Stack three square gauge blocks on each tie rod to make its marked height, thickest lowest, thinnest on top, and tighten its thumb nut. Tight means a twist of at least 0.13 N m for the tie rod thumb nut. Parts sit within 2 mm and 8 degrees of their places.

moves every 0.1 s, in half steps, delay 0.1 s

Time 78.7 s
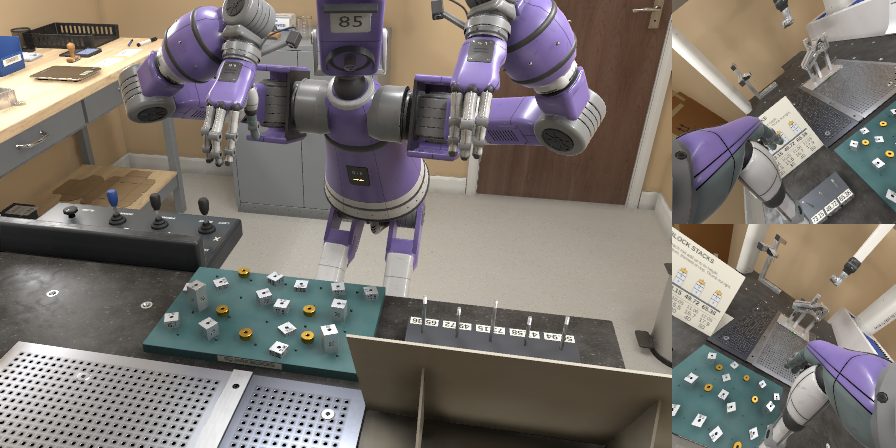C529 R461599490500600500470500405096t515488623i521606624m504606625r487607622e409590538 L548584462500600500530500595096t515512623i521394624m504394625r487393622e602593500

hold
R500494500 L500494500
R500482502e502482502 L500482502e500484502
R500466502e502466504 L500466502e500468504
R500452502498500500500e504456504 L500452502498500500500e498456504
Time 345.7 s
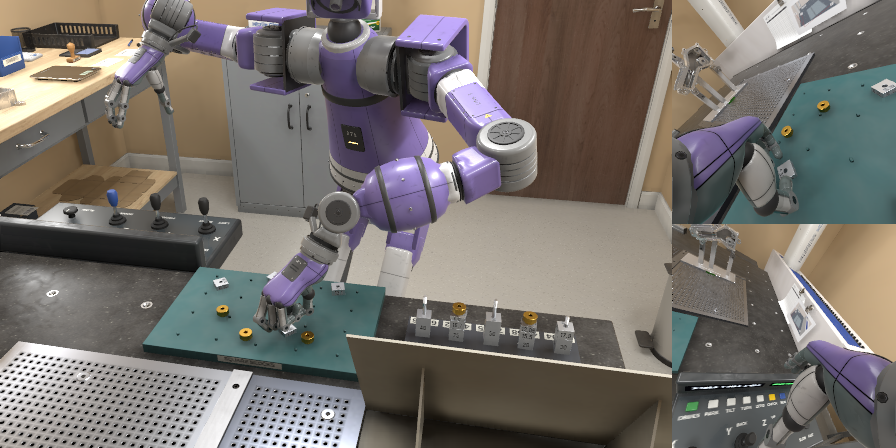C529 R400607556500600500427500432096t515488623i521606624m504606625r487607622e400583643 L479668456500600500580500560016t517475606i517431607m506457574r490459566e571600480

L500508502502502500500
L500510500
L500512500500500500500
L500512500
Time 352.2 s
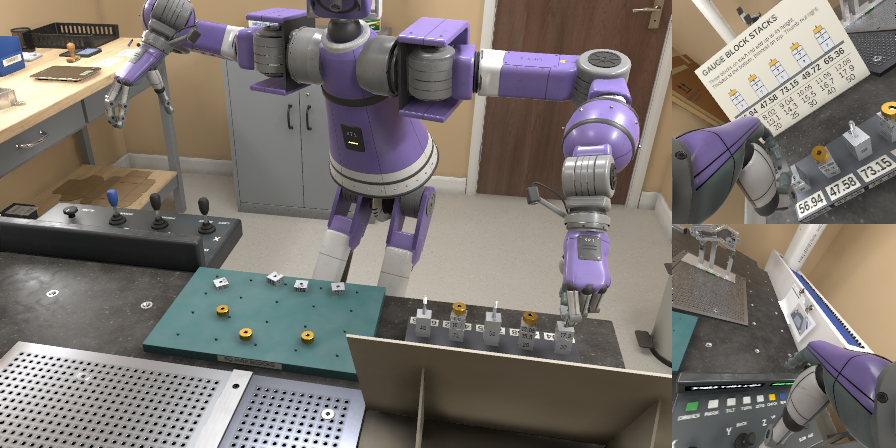C529 R400607556500600500427500432096t515488623i521606624m504606625r487607622e400583643 L591653440499600501516500599010t517471606i518436608m506455563r490458556e624585530

L500510500
L500512500
L500512500
L500512500
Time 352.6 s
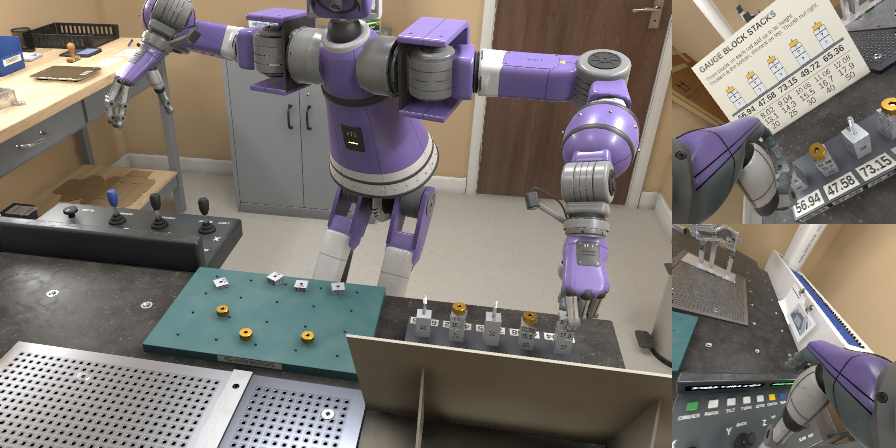C529 R400607556500600500427500432096t515488623i521606624m504606625r487607622e400583643 L591656440499600501516499599010t517471606i518436608m506455563r490458556e624585530

L500510500
L500510500
L500512500
L500512500
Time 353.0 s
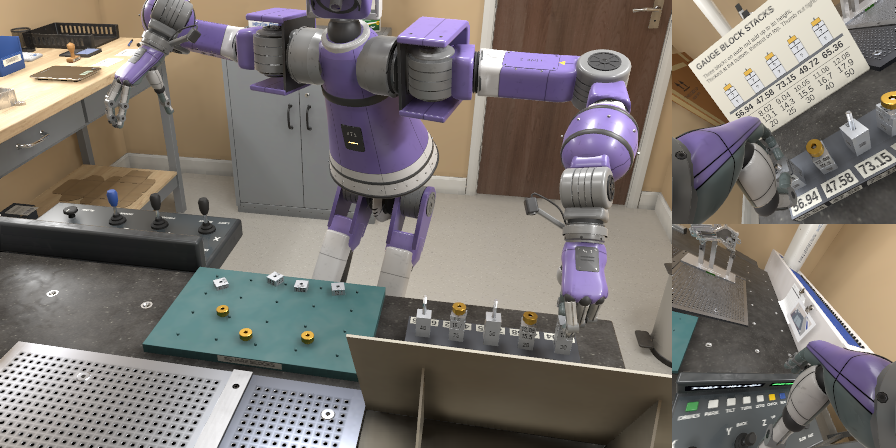C529 R400607556500600500427500432096t515488623i521606624m504606625r487607622e400583643 L591658440499600501516500599010t517471606i518436608m506455563r490458556e624585529

L500510500
L500500500
hold
L500500500500500500500
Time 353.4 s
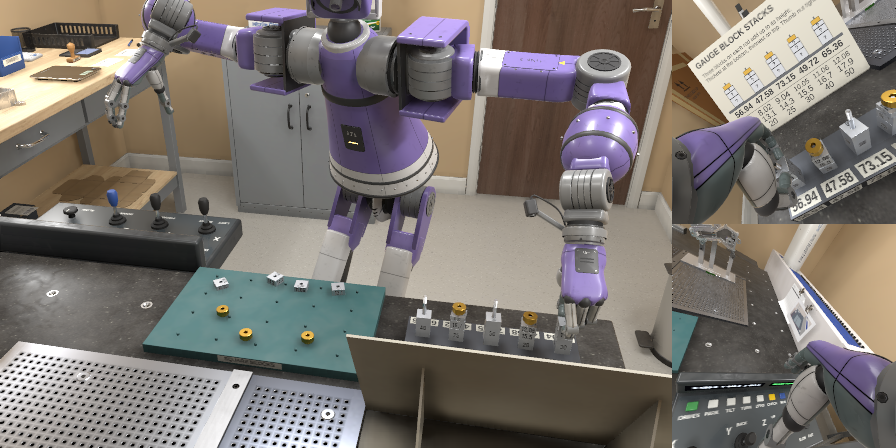C529 R400607556500600500427500432096t515488623i521606624m504606625r487607622e400583643 L591658440499600501516500599010t517471606i518436608m506455563r490458556e624585529

L500500500
hold
hold
Lt500496499i501507497r500499499
Lt500498499i500503498
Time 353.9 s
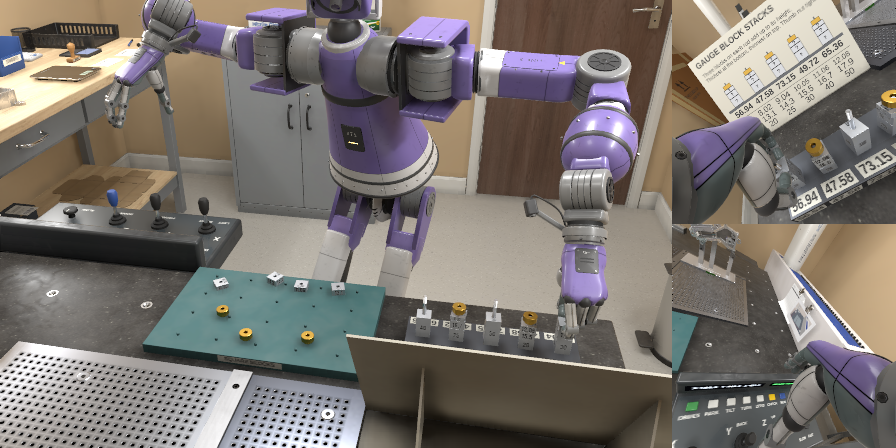C529 R400607556500600500427500432096t515488623i521606624m504606625r487607622e400583643 L591658440499600500516500599010t517471606i518436608m506455563r490458556e624585529

L500500500t500500499i500500501r500501500
L500498500t500501500i500499500r500501501
L500496500t500502500i500498500
L500490500t500503500i500498499
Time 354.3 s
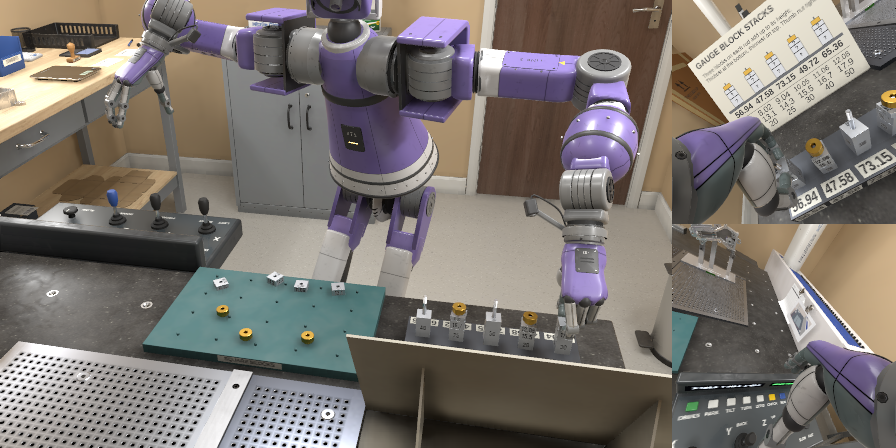C529 R400607556500600500427500432096t515488623i521606624m504606625r487607622e400583643 L591658440499600500516500599012t517472606i518435608m506455563r490458556e624585529

L500478500t500504501i500497500
L500460500t499504500i499495500m500501504r500501504
L500448500i499496500m500501507r500501505
L500458500m500502507r500501505
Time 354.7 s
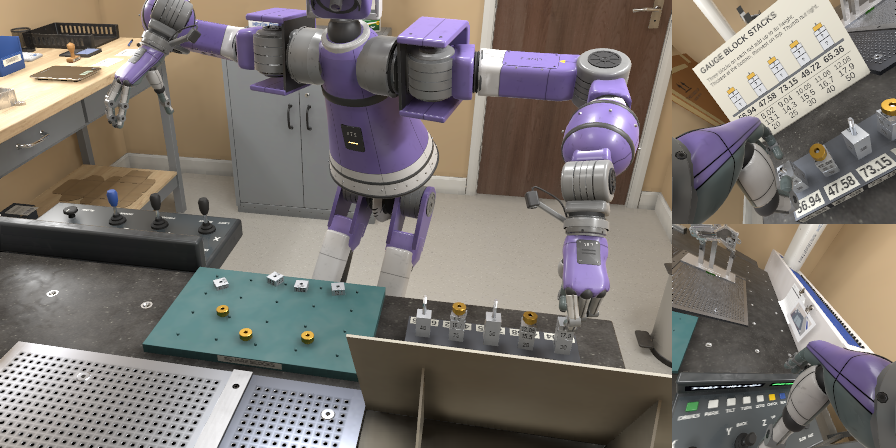C529 R400607556500600500427500432096t515488623i521606624m504606625r487607622e400583643 L591652440499600500516500599018t517476607i517430608m506456565r490458558e625584531

L500472500m500500506r500501505
Lm500500504r500501505
Lm500499503
L500500500
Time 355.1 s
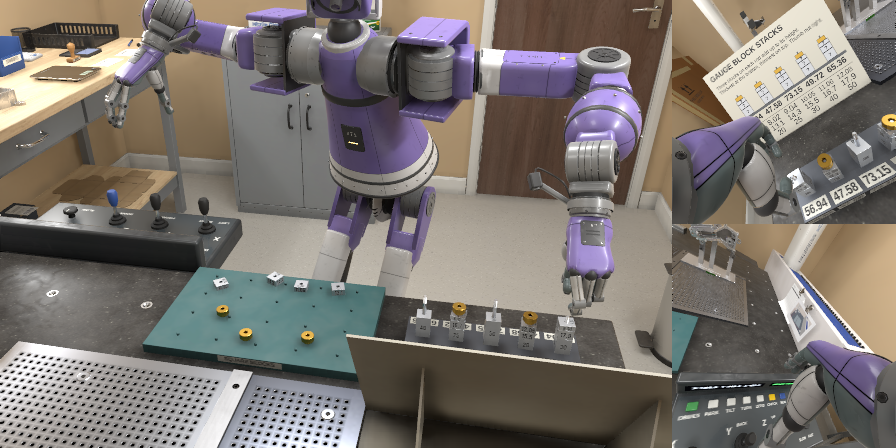C529 R400607556500600500427500432096t515488623i521606624m504606625r487607622e400583643 L591646440499600500516500599019t517477606i517429608m506457573r490460565e625584532

hold
Lm500500501
Lt501502504i500497506m500500505
Lt501511514i501486515m499495523
Lt502524517i503474516m498472544
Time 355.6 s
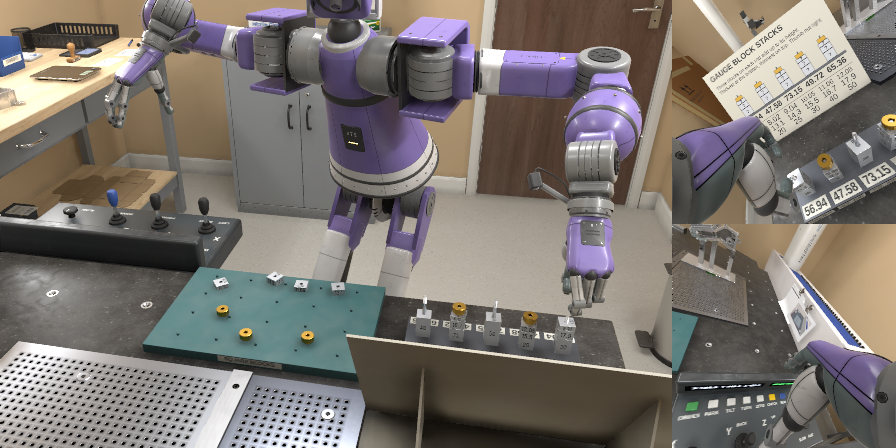C529 R400607556500600500427500432096t515488623i521606624m504606625r487607622e400583643 L591646440499600500516500599024t517480611i516424615m506457581r490460566e625584532

Lt498531512i504471509m499448544
Lt498524504i505483503m500444528
Li505494500m502461508
Lt499505499i503497500
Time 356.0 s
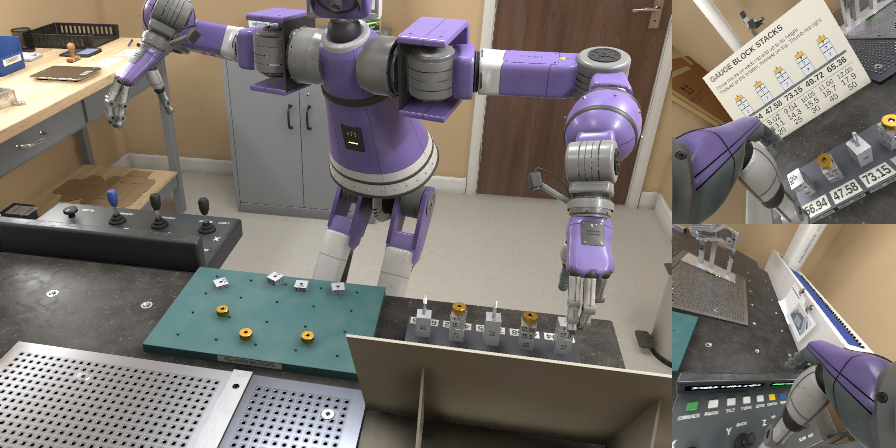C529 R400607556500600500427500432096t515488623i521606624m504606625r487607622e400583643 L591646440499600500516500599096t516510624i522397625m505399626r490460566e625584532

hold
hold
L498490500t500492501i500506501m500504500
L492482500t500488502i500511501m500509500
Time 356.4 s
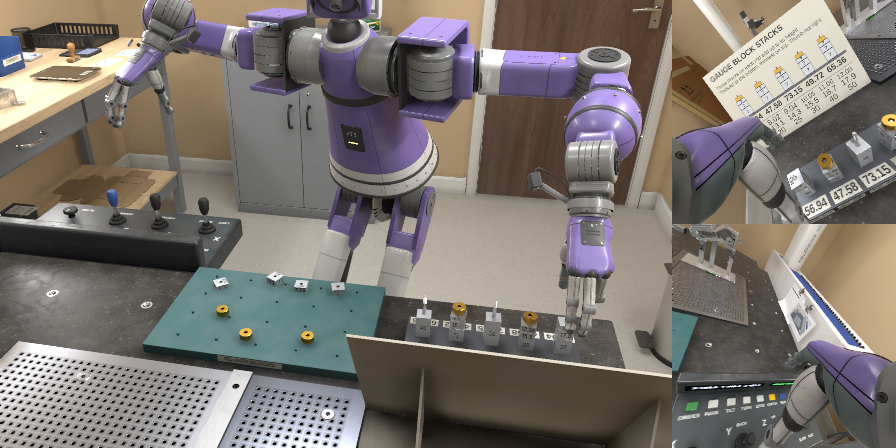C529 R400607556500600500427500432096t515488623i521606624m504606625r487607622e400583643 L591646440499600500516500599096t515511623i523397625m506395625r490460566e625583532

L474478502500498500500t500488501i500511500m500512500
L454478504500494500500t500488500m501512500
L431486505500492500500t500490500i501507499m501512500
L413494506500492500500t500489500i501511500m500512500
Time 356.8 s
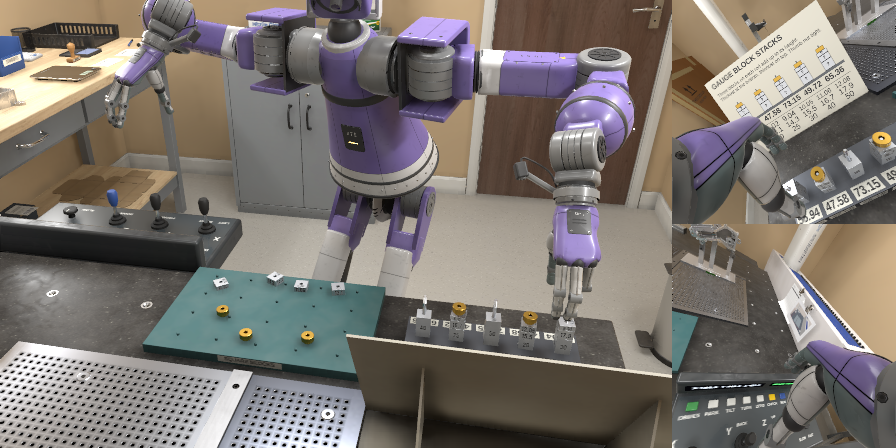C529 R400607556500600500427500432096t515488623i521606624m504606625r487607622e400583643 L581641441499600500513500599070t515495625i523409625m507410625r490460566e624583529

L403500506500490498500t500487500i500512500m500512500
L395504508500488500500t500489500i500512500m500512500
L399506507500488500500t500490500i500512500m500512500
L399508507500490500500t500491500i500511500m500511500
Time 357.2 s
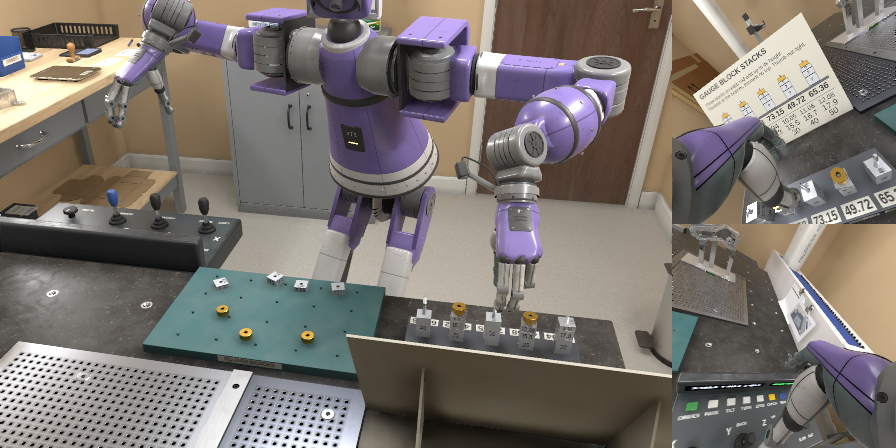C529 R400607556500600500427500432096t515488623i521606624m504606625r487607622e400583643 L559642443499600500504500600042t515482625i524425626m506425626r490460566e619585517

L397506508500490500500t500493500i500506500m500505500
L397506508500490500500t500497500i500504500m500504500
L395506508500490500500e434508420
L395508508500488500500t500495499i500504499m500504499r500500499e422508421
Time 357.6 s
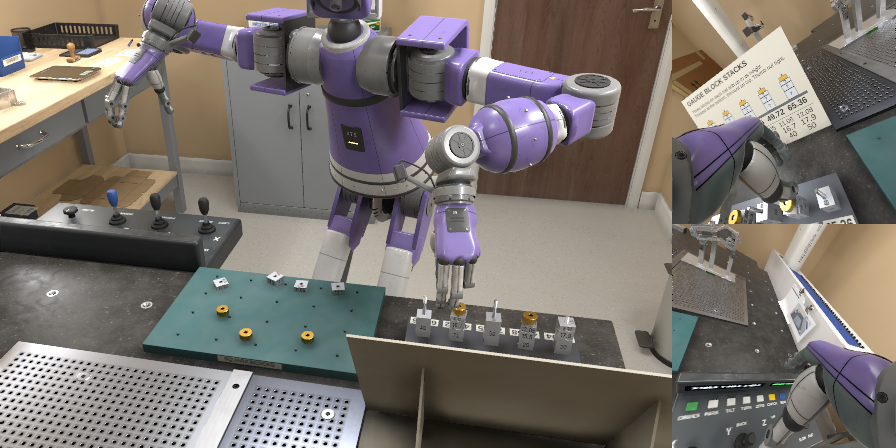C529 R400607556500600500427500432096t515488623i521606624m504606625r487607622e400583643 L536644445499600500496500600029t515476625i524432626m506432626r490460566e606588500

L399508505500488498500t500498500i500501500m500501500r499500500e415512426
L397514508502490500500i500499500r500500501e408516432
L399516507500490500500m500499500r500500501e403514441
L402518509500490500500i500499500m500499500
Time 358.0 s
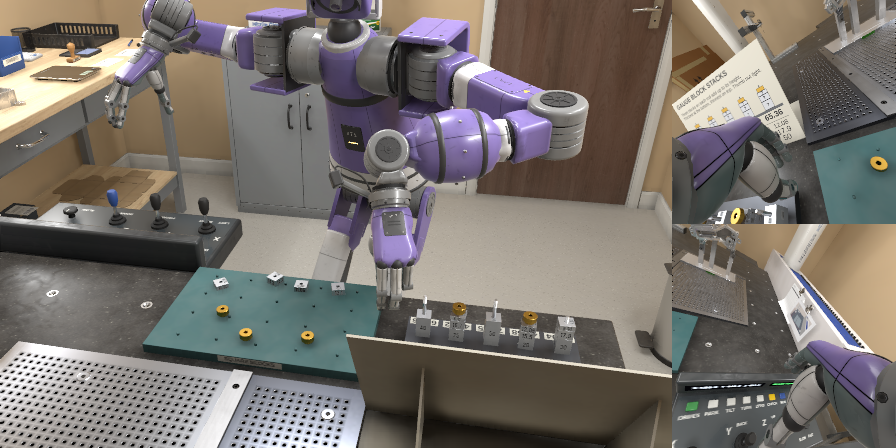C529 R400607556500600500427500432096t515488623i521606624m504606625r487607622e400583643 L514646447500600500488500599026t515474625i524432625m506433625r490460566e586591485

L400526509500490500500
L406534508500490500500
L422542507500492500500
L438546505498494500500
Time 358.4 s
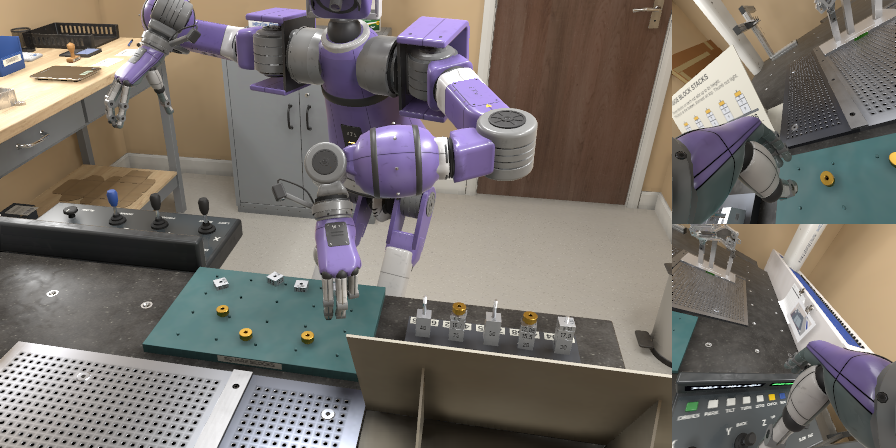C529 R400607556500600500427500432096t515488623i521606624m504606625r487607622e400583643 L494653448500600500480500598027t515474625i524432625m506432625r490460566e565597478

L462544502e454518496
L480534500500498500500
L492526502
L498518500
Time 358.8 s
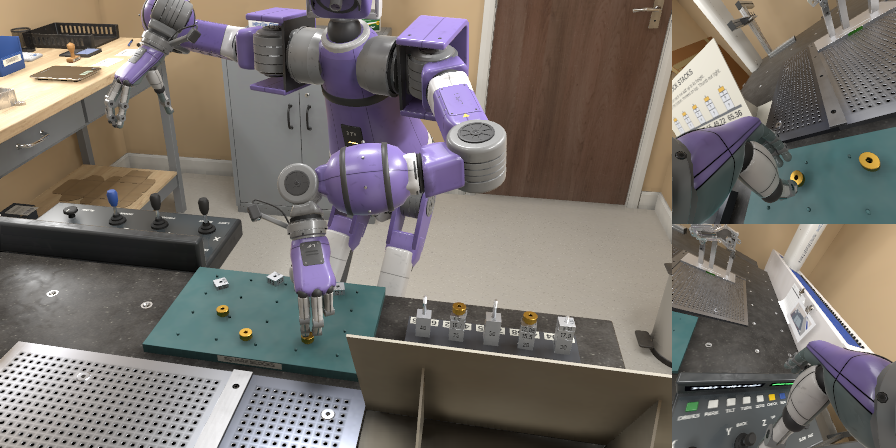C529 R400607556500600500427500432096t515488623i521606624m504606625r487607622e400583643 L488661449500600500478500598027t515474625i524432625m506432625r490460566e558600477

L498508500
hold
hold
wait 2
L502510500
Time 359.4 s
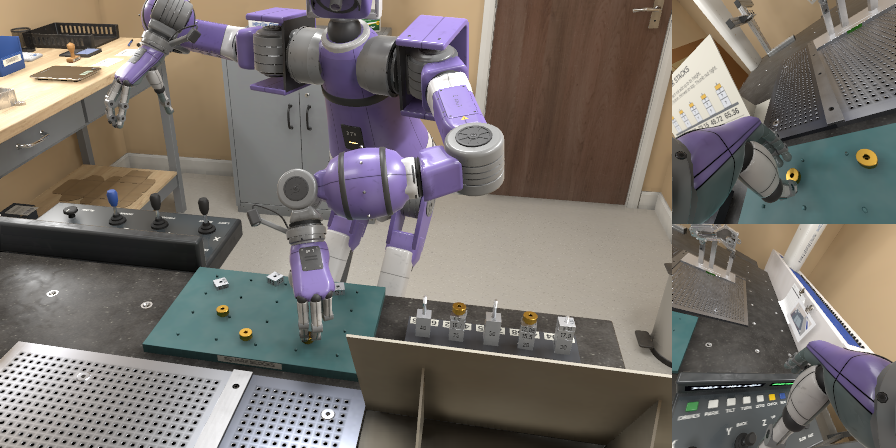C529 R400607556500600500427500432096t515488623i521606624m504606625r487607622e400583643 L488662449500600500478500598027t515474625i524432625m506432625r490460566e557601478

L502520500
L500522500
L500516500
L500510500
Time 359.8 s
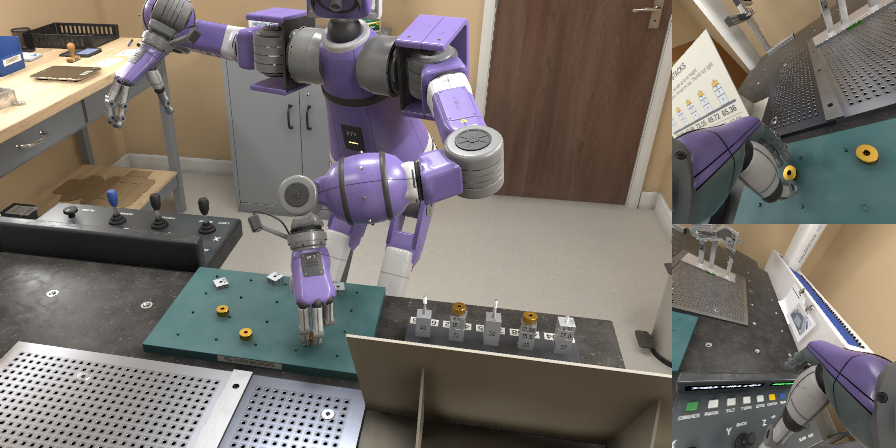C529 R400607556500600500427500432096t515488623i521606624m504606625r487607622e400583643 L488666449500600500478500598027t515474625i524432625m506432625r490460566e557603478

hold
hold
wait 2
Lt500494500i500505500m500505500
L500502500
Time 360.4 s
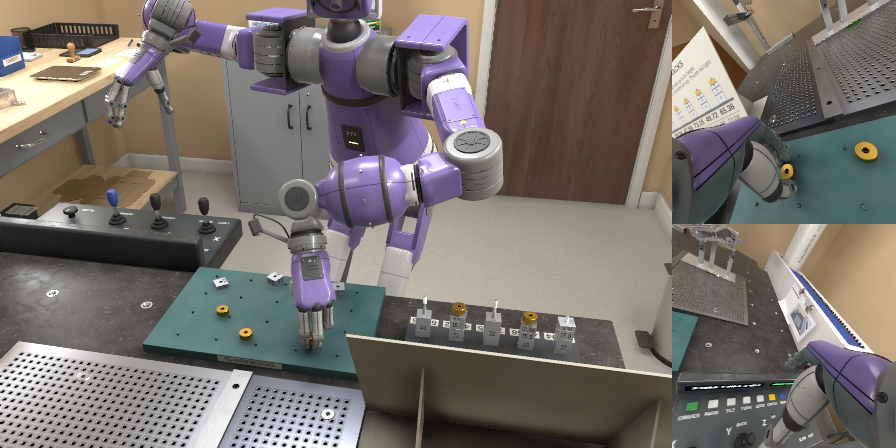C529 R400607556500600500427500432096t515488623i521606624m504606625r487607622e400583643 L488667449500600500478500598025t515473625i524433625m506433625r490460566e557603478

Lt500494500i500505500m500505500
Lt500494500i500505500m500505500
Lt500500499i500503500m500505500
Lt500498500i500502500m500501500
